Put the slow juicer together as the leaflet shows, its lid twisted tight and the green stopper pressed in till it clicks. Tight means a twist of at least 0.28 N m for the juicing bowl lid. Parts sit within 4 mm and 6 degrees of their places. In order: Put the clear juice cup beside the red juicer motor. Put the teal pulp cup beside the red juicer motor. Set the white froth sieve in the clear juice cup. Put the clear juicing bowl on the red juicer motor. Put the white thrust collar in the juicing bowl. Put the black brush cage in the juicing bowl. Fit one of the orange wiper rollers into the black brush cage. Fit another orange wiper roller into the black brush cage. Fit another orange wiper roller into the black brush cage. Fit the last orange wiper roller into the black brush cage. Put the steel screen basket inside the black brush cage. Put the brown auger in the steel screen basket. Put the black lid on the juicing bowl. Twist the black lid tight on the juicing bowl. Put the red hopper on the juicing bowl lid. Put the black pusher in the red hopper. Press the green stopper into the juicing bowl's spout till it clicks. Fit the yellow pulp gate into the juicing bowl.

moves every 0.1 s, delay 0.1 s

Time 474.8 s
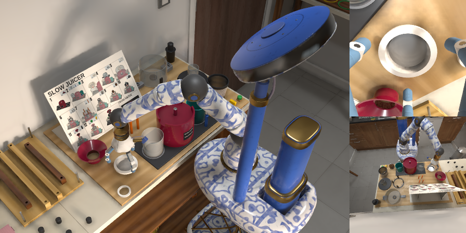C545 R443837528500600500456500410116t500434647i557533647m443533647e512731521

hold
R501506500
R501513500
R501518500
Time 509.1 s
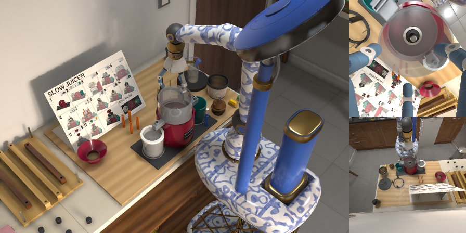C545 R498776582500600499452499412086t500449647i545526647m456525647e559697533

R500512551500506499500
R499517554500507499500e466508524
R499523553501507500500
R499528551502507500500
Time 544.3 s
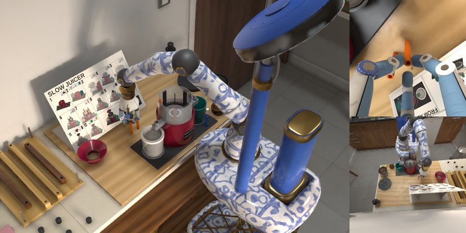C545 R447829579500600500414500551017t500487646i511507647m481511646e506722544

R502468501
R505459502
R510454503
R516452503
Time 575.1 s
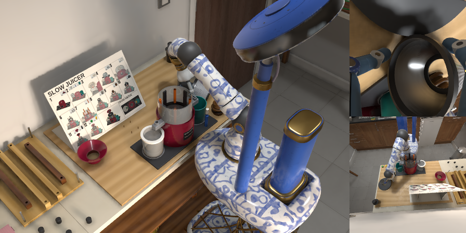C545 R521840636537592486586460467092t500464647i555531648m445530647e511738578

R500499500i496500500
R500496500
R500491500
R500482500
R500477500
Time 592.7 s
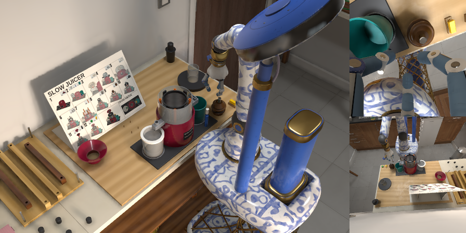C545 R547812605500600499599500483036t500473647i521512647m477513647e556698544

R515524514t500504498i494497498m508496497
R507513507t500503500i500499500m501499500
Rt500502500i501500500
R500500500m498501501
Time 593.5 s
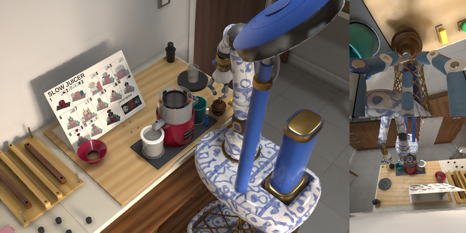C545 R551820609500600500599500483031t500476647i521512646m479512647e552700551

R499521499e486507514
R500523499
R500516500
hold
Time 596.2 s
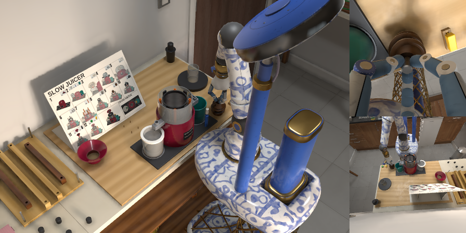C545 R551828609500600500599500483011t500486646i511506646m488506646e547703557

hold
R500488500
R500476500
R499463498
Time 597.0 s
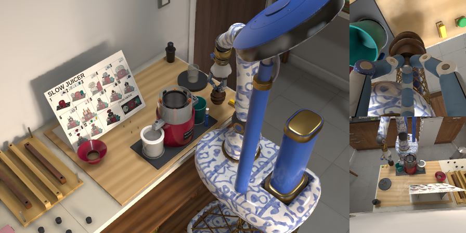C545 R547803606500600501599500483011t500486646i511506646m488506646e561697538

R477448484
R474450482
R472452481t500510495i488492493m512493493
R470453480t500509495
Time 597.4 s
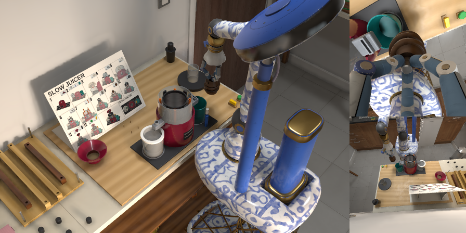C545 R536782599500600501599500483011t500486646i511506646m488506646e572697529

R469455479i489493493
R465459476m511494493
R461466473t500510495i488492492m512493492
R457474470t500511495i487492492m513492492
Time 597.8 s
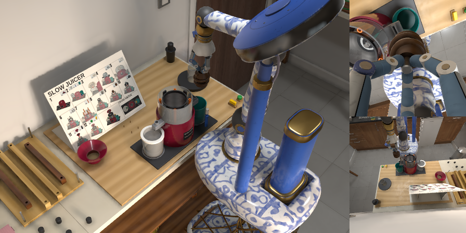C545 R522765590500600501599500483011t500485646i511506646m488506646e574697527

R456482469
R457489470
R461496473
R469510478
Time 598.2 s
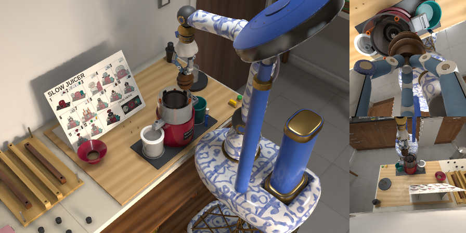C545 R504760578501600501599500483011t500485646i511506646m488506646e569696528

R477523484
R488535492
R496540497
R500536499
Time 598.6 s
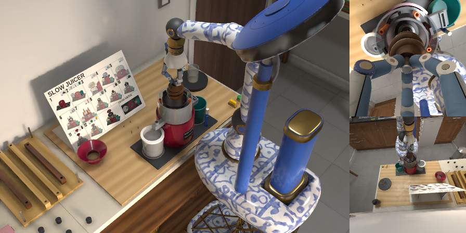C545 R498773574500600501599500483011t500485646i511506646m488506646e565696530

R501527500
R501515500
hold
hold
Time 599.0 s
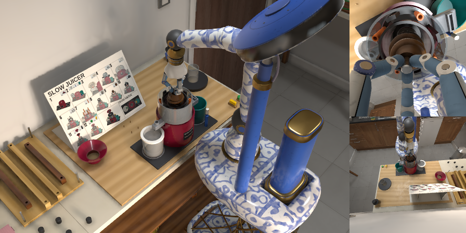C545 R498781574500600500599500483011t500485646i511506646m488506646e563696530

hold
R500507501500500501500
R501514501
R501516500501500501500
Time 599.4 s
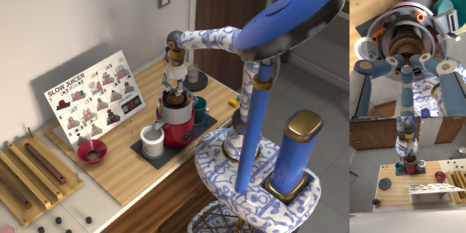C545 R498784574499600500599501483011t500485646i511506646m488506646e563696531

R500513500
R500512500
R500512500
R500511500t500512494i487491492
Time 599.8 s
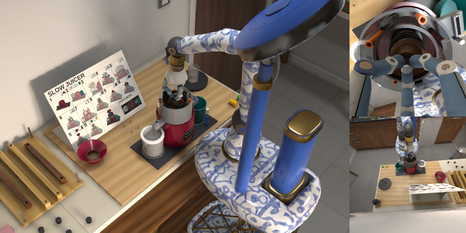C545 R498790574499600501599501483011t500485646i511506646m488506646e561696531

R501509500
R501506500
hold
hold
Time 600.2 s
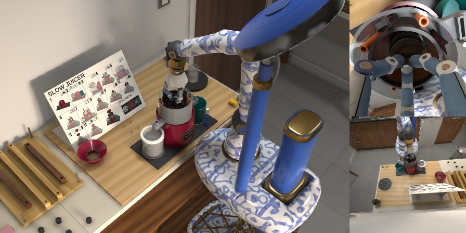C545 R498793574499600501599502483011t500485646i511506646m488506646e561696532

Rt500509496i490493494m510494495
Rt500503498i497498498m503498498
Rt500499500i501500500m499500500
Rt500499500i501501500m499501500
Rt500498500i501501500m499501500
Rt500498500i502501500m498501500
Rt500494500i506503500m495503500
Rt500495500i506504500m494504500
hold
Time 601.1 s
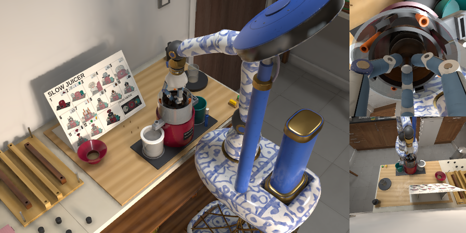C545 R498793574499600501599502483022t500480646i516508646m484508646e561696532

hold
Ri502501501
hold
R500500500
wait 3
R500490500t500496501i503502500m497502501
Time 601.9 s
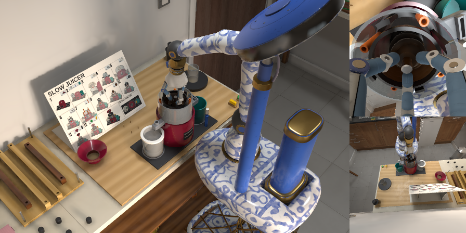C545 R498793574499600501599502483029t500478646i520511647m480511646e561696532

R500480500t500491501i507505500m492505501
R501471502500498500500t500486500i512507499m488507500
R502468507500496500500t500483500i515509500m485509500
R504476518499492500500t500486500i513507500m487508500
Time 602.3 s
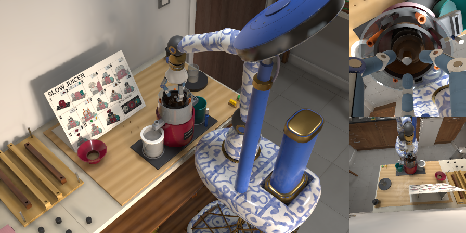C545 R498784574498600502599502485050t500466647i528516646m472516647e564696530

R507488529499487499500m492505500
R509502537500483499500
R510511542501481500500
R511516546501478500500
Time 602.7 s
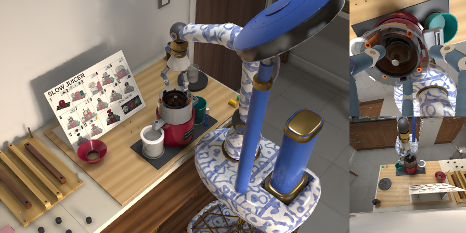C545 R502780587499600500600501505073t500455647i538522647m462522647e559697534

R511518549501477499500
R512521550501476499500
R512523549500476500500
R513524548501476500500
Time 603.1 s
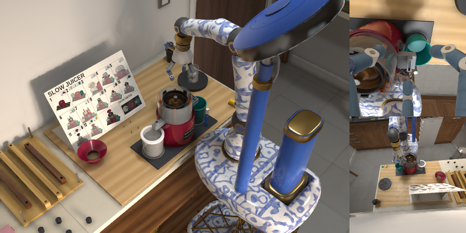C545 R507788607499600500593501538073t500455647i539522647m461522647e548699545

R512524548501476500500
R511524548501476500500e478516533
R511524548501477500500
R512524547501477500500
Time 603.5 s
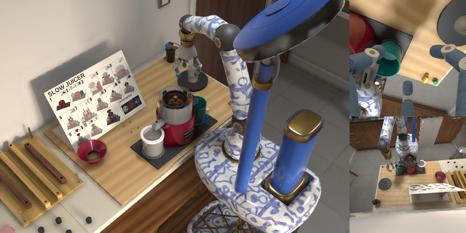C545 R513798627500600499574501567073t500455647i539522647m461522647e539706560

R512524547501476500500
R512525548501476500500
R510524548501476500500
R511523547501477501500
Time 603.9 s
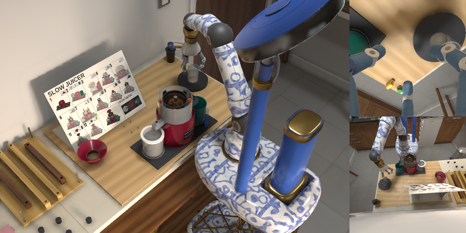C545 R518809647501600499547501588073t500455647i539522647m461522647e537717577

R511523544501478501500
R508518535501482500500
R505512524501487500500
R502506512
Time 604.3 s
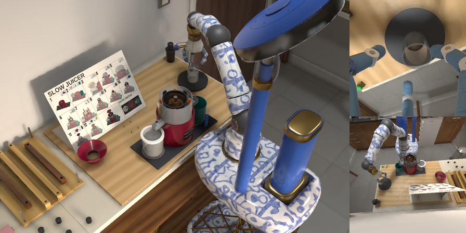C545 R523817664501600499520501598073t500455647i539522647m461522647e538729590

hold
hold
hold
hold
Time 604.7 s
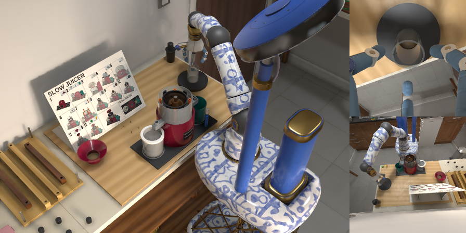C545 R523818666501600500517500599073t500455647i539522647m461522647e539729590

R499506500500499500500
R498513500500499501500
R499519500
R500522500
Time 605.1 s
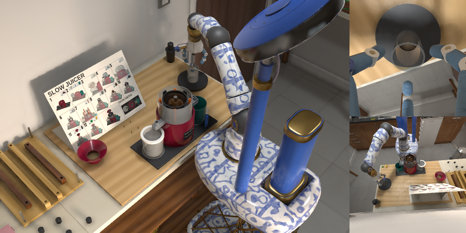C545 R523822666500600500516500599073t500455647i539522647m461522647e538731592

R500524500
R500522500
R500514500
hold
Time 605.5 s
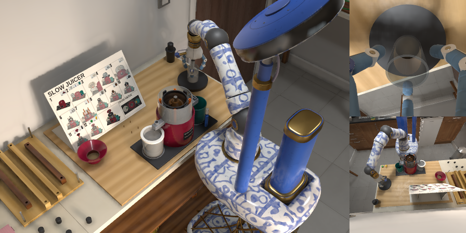C545 R523831666500600499516501599073t500455647i539522647m461522647e538734594

hold
hold
Rt500505500i495498500m504497500
hold
Rt500505500m505497500
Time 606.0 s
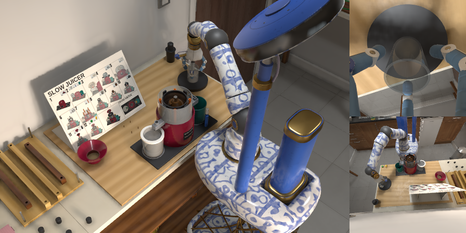C545 R523832666500600500516500599069t500458647i537521647m463521647e538734594

Rt500506500i496497500m505498500
Rt500506500i496497500m505498500
Rt500506500i496497500m505497500
Rt500503500i495498500m505497500
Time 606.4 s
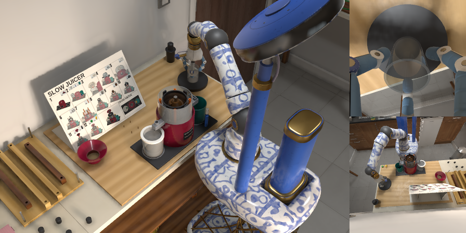C545 R523832666500600500516500599057t500464647i532518647m468519647e538734594

Rt500500499i495498500m500499500
Rt500504499i497498499m504498499
Rt500509497i492495497m510494496
Rt500514496i487492495m516491494
Rt500514496i485491495m517490494
hold
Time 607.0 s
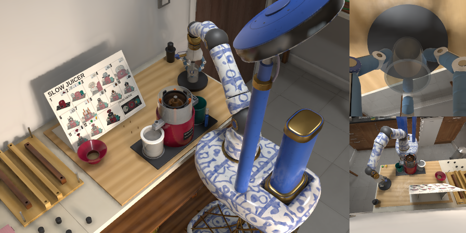C545 R523832666500600500516500599052t500467646i529517646m470518646e538734594

hold
R500489499
R500477498500499500500
R499464493500496500500
R497457487500492500500
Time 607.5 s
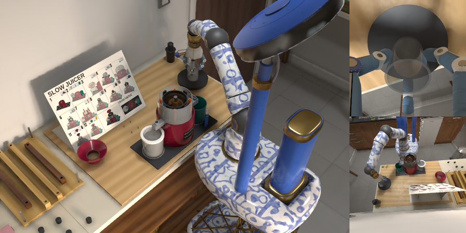C545 R523826665500600500515500599052t500467646i529517646m470518646e539730591

R494455477500485499500
R492456468500479499500
R490458462500475500500
R490460459499473500500
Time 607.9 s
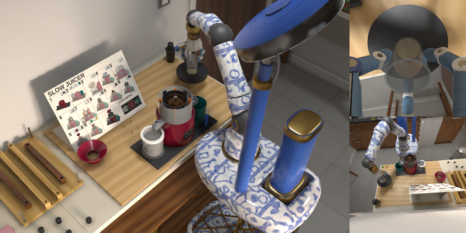C545 R520807655500600501491499600052t500467646i529517646m470518646e541717578

R490461459499473499500
R490461460499473499500
R489460459499473500500
R490461459499473500500i484492494m515489494
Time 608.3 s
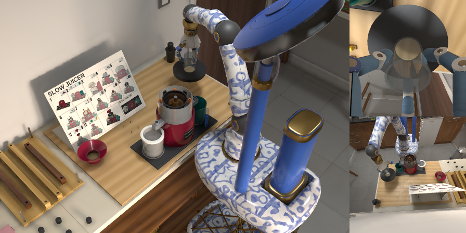C545 R515791638500600501454500589052t500467646i529517646m470518646e546706563

R490462459499473500500
R489462458499473499500
R489465456499472499500
R488470453499472500500
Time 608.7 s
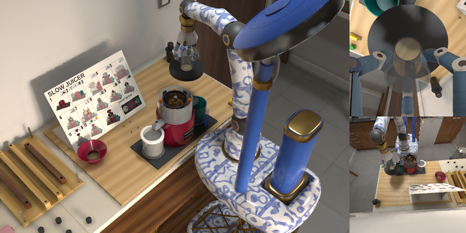C545 R510775621501600501423500564052t500467646i529517646m470517646e552700549

R487477450499472500500
R486483447499471500500
R486490445499472499500
R486494445499473499500
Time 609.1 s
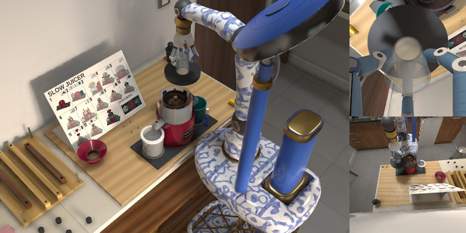C545 R504766600500600501404500528052t500467646i529517646m470517646e558697536

R486498446499473500500
R487501450498475500500
R490506461499480500500
R493509474499485500500i486491494m516490494
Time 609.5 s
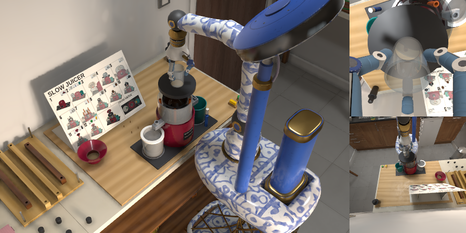C545 R499766578501600500400501491052t500467646i529517646m470517646e562696528

R497507487499492500500
hold
hold
hold
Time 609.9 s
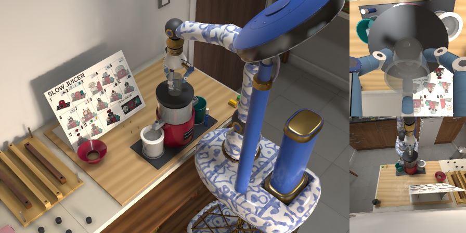C545 R497769573501600500402501481052t500467646i529517646m470517646e563696527

R500505500
R501511500
R501512500
R501510501
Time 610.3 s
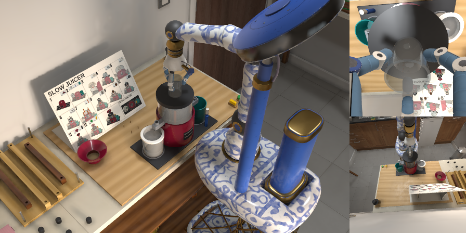C545 R498772573501600500402501482052t500467646i529517646m470517646e563696527

R500508501
R500508500
hold
R500501500
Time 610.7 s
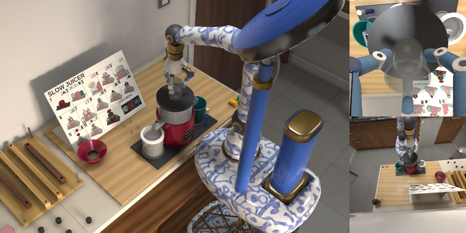C545 R498775573501600500402501482052t500467646i529517646m470517646e562696528

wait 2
R500501500500519499500t500517494i481488492m522487491
R500501500500538499500t500518494i480487492m523487491
R500501500500547500500t500518494i479488492m523486491
R500501500500548500500m522486491
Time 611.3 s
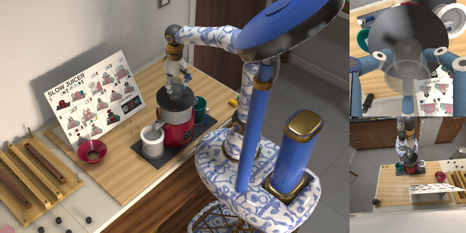C545 R498775574502600500401502516051t500467646i529516646m471518646e562696528

R500501500500548500500
R499501500500548500500
R499501500500548500500
R499501500500547500500
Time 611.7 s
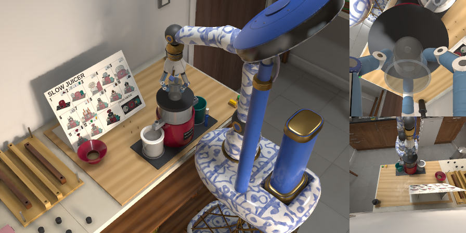C545 R497776573501600499435501576051t500467646i529516646m471518646e562696528

R499502500500547500500
R500502500500548501500i478489491m522485491
R500501500500548500500
R499501500500548500500
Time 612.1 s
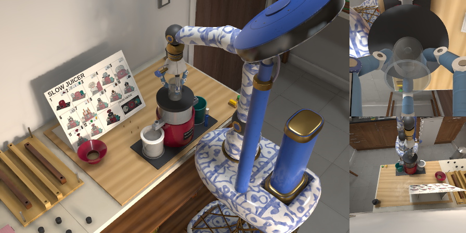C545 R497776574500600499498501600051t500467646i529516646m470517646e562696528

R499502500500547500500
R500501500500547500500
R500501501499547500500
R500502501500545500500
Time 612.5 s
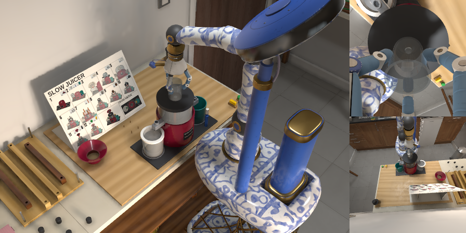C545 R497776573499600499562501579051t500467646i530515646m471518646e562696527

R499501501500529500500
R499501501500512500500i476492491m519483491
Rt500518494i473495491m516479491
hold
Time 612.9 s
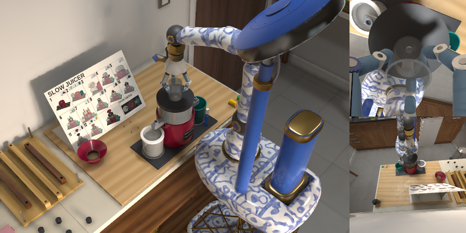C545 R498776573499600499584501554051t500467646i532512646m474521646e562696527

Ri472497492m516478491
Rm516477491
Ri472498491m515476490
hold
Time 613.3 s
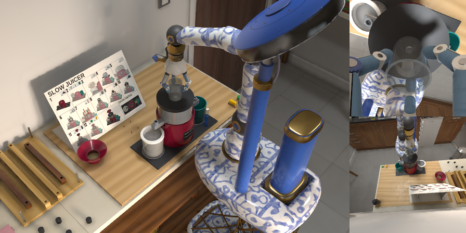C545 R498776573499600499584501555051t500467646i532513646m474521646e562696527

hold
Ri472499491m515475490
hold
Ri471500491m514474490
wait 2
Rt500517494i472499491m515476490
Rt500508498i488497497m509490497
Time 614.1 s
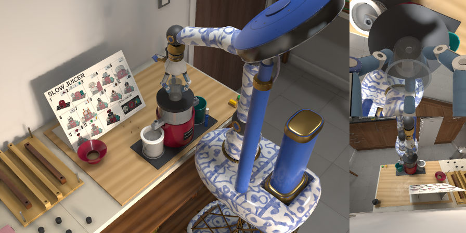C545 R498776573499600499583501555051t500467646i532514646m473520646e562696527

Rt500499500i500500501m500500501
Ri501501500m499500500
Rt500499500i501502500m499500500
Rt500499500i502502500m499499500
R500501501t500497500i503502500m498500500
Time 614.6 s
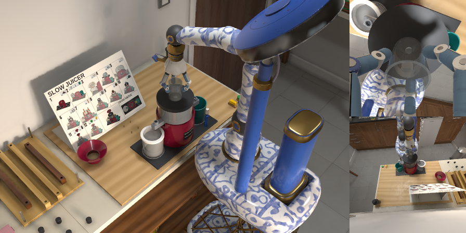C545 R497776574499600499584501554056t500465647i533514646m471523647e562696527

Rt500491500i506505500m492501500
Ri504506501m490501500
Rt500495500m493500500
Ri501503500
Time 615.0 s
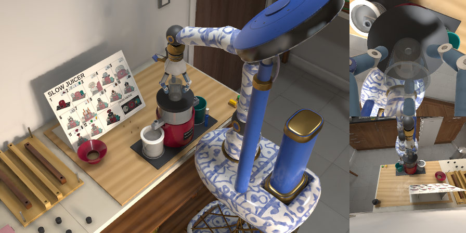C545 R497777574499600499585501553070t500457647i538519647m463523647e562696527

Rm500499500
hold
Ri500501500
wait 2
R500493500t500494500i505503500m495503500
R500483500t500488500i510506500m490506500
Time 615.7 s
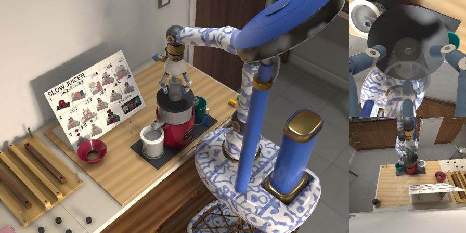C545 R497776574499600499585501553074t500455647i539522647m461523647e562696527

R500473499t500484500i514508500m486508500
R499466499t500483500i516509500m484509500
R492469497t500483500i516509500m484509500
R482481493t500485500i516509499m484509499
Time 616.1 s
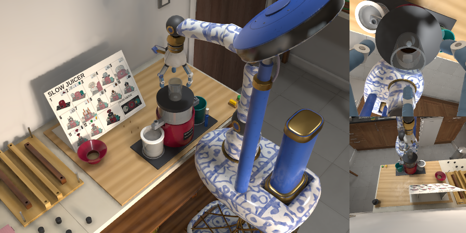C545 R496763573499600499585501553115t500434647i557533647m443533647e563696526

R471496490t500487500i512507500m488507500
R463508486
R458520484m498501500
R457528483
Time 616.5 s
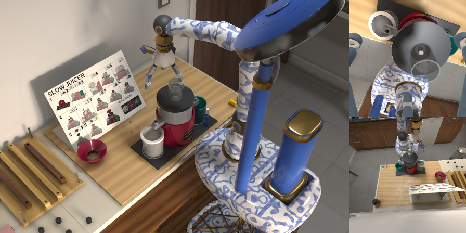C545 R482765568500600499585501553142t500421647i569540647m431540647e555697534

R457534483i499500500
R457537483
R458537484
R458537484
